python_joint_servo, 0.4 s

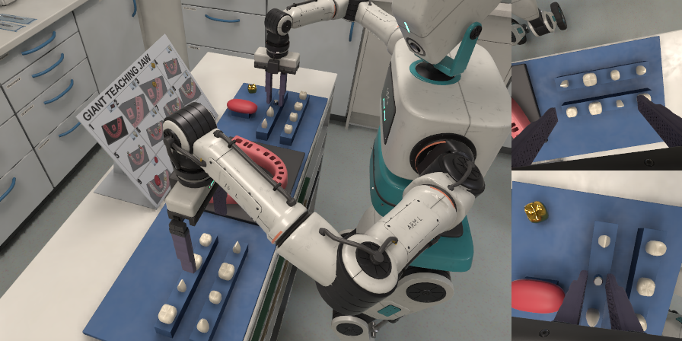R joints 94 58 -88 108 94 -94 -32, 436 -277 58, 0 0 -100, -99 14 0, 30. L joints 109 58 -88 87 100 -109 22, 473 365 182, 0 0 -100, 16 99 0, 128. Torso joints 355. Base. Camera 298 786 799, 13 -70 -70, -98 -19 0
right.servo_j([1.644, 1.014, -1.544, 1.888, 1.637, -1.647, -0.558])
right.gripper.move(0.030)
left.servo_j([1.905, 1.013, -1.530, 1.521, 1.740, -1.901, 0.377])
left.gripper.move(0.128)
torso.move(0.355)
base.move(0.000, 0.000, 0.000)

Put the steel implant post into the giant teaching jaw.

right.servo_j([1.644, 1.018, -1.544, 1.894, 1.637, -1.647, -0.556])
right.gripper.move(0.008)
